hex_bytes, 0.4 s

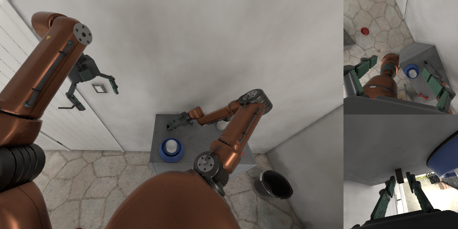R -21 786 537, -77 64 -3, 5 0 -100, 38. L -323 356 389, 0 100 0, 72 0 70, 138. Camera 825, 0 76 65, 100 0 0

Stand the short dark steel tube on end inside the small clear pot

7B980D8027FAAC580EB94800800800800800800000
